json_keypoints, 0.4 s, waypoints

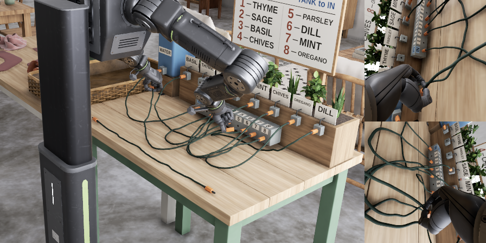R 376 -230 90, 22 -38 -90, 75 66 -10, 0, tips 15 32 90, 16 46 91, 6 38 52, -8 36 47, -18 35 43. L 402 224 97, 17 42 -89, -82 56 10, 0, tips 15 -32 90, 16 -46 91, 5 -38 53, -9 -36 47, -19 -35 43. Base. Camera -812 -1364 826, 60 69 -39, 76 -64 4
{"right": {"points": [350.3, -183.6, 197.8, 368.6, -236.1, 91.0, 383.5, -223.0, 89.0], "thumb": [14.5, 32.4, 89.8], "index": [15.7, 46.4, 91.2], "middle": [5.5, 37.7, 52.3], "ring": [-8.3, 35.9, 47.1], "little": [-18.3, 35.4, 42.6]}, "left": {"points": [381.2, 174.5, 204.2, 393.6, 230.0, 98.1, 410.1, 218.9, 96.0], "thumb": [14.8, -32.4, 90.0], "index": [15.7, -46.3, 91.1], "middle": [5.5, -37.7, 52.6], "ring": [-8.9, -36.2, 46.8], "little": [-18.7, -35.4, 42.9]}, "base": [0.0, 0.0, 0.000]}

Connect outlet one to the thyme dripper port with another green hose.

{"right": {"points": [372.4, -85.9, 193.3, 401.3, -135.8, 87.6, 411.8, -119.1, 84.4], "thumb": [18.6, 53.2, 74.9], "index": [20.8, 26.3, 76.2], "middle": [5.5, 37.8, 52.3], "ring": [-8.4, 35.7, 47.1], "little": [-17.8, 34.7, 43.1]}, "left": {"points": [406.7, 148.4, 219.1, 431.8, 201.5, 114.0, 443.9, 185.9, 110.9], "thumb": [18.6, -54.0, 74.2], "index": [20.6, -26.3, 75.2], "middle": [5.5, -36.9, 53.1], "ring": [-9.1, -36.5, 46.5], "little": [-17.8, -34.6, 42.8]}}
